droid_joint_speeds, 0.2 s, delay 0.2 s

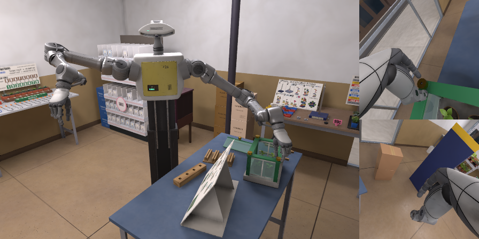R joints 51 109 -60 136 60 -54 72, 521 -453 440, 0 0 -100, 98 -21 0, 21, tips 14 24 134, 17 77 136, 7 47 80, -11 43 71. L joints 1 57 -2 98 46 -58 19, 555 606 184, -1 0 -100, -99 -14 1, 19, tips 15 -26 134, 16 -76 135, 6 -46 79, -11 -43 71. Torso joints 897. Base. Camera 1614 0 851, -93 7 -37, 9 100 -2

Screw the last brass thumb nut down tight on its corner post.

[0.00, 0.00, 0.00, 0.00, 0.00, 0.00, 0.00, 0.80, 0.000, 0.000, 0.000, 0.000, 0.000, 0.000, 0.000, 0.000, 0.000, 0.000, 0.000, 0.000, 0.00, -0.03, -0.01, 0.00, -0.06, -0.01, 0.05, 0.85, 0.005, -0.020, 0.000, 0.001, 0.016, 0.000, 0.000, 0.000, 0.000, 0.000, 0.000, 0.000, 0.000, 0.000, 0.000, 0.00]
